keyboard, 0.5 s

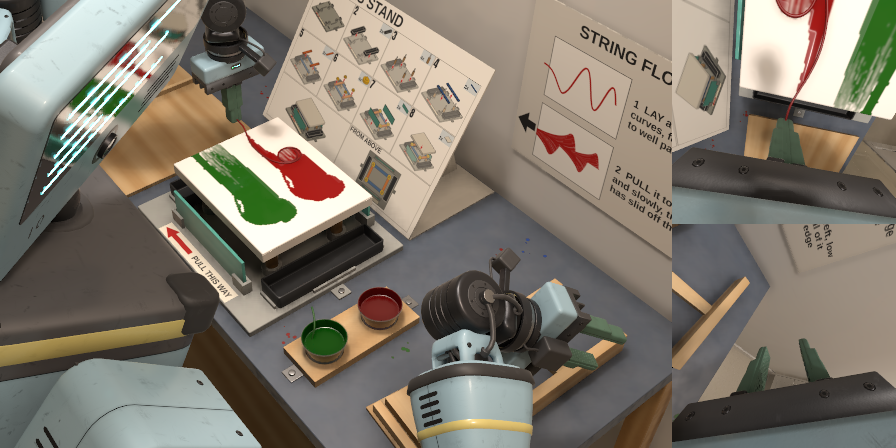R 314 839 656, 86 50 13, 49 -87 8, 42. L -177 880 1184, 0 100 0, -80 0 -60, 0. Base. Camera 995, 0 69 72, 100 1 0

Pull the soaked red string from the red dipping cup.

L> a19 f2 w25
